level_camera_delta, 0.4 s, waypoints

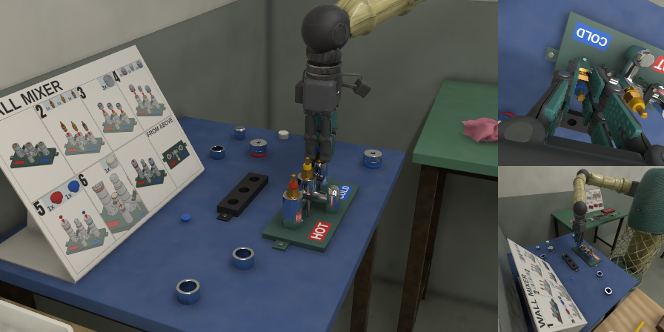R 133 442 951, 0 100 0, -36 0 -93, 16. Camera 1390, -1 45 89, 100 1 0

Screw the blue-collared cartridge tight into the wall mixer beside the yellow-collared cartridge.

R500500500501592500484
